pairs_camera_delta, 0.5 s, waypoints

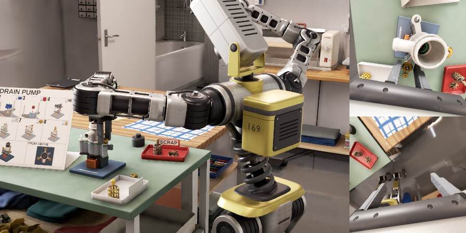R 255 -228 2060, 0 96 27, 74 -18 65, 110. L -247 77 1806, -3 95 30, 50 -25 83, 31. Base. Camera 704, 0 -96 -27

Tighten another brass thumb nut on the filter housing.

R: position x=+0 y=+0 z=+0 | L: position x=+0 y=+0 z=+0 rotation rx=+0.1 ry=+0.0 rz=+0.1 grip=-31 | base forward=+0 left=+0 turn_left=+0.0
